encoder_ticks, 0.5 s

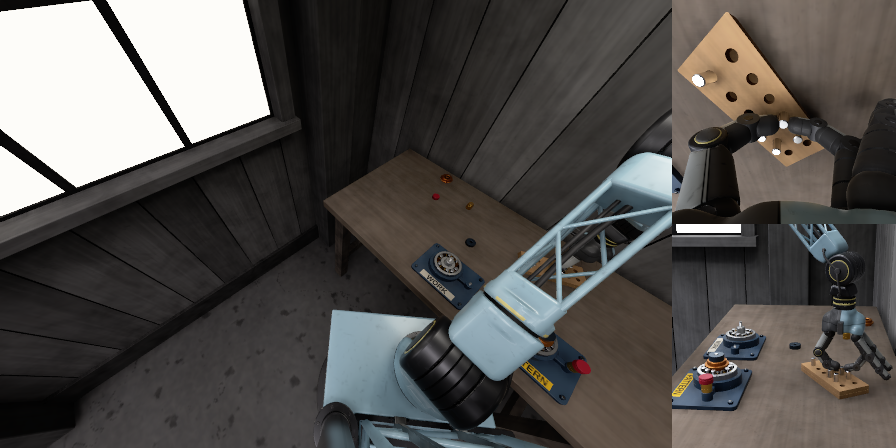R joints 45 49 -17 90 19 43 -16, 465 -618 897, 0 0 -100, 58 -82 0, 9, tips 0 -18 158, 30 120 161, 0 14 160, -30 119 162. Torso joints 548. Base. Camera 13 209 1689, 58 5 -81, 9 -100 0
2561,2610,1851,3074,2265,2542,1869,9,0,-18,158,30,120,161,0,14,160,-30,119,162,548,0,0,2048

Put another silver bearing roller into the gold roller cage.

2553,2579,1844,3083,2257,2564,1876,0,0,-11,154,30,109,170,0,4,155,-30,109,170,548,0,0,2048
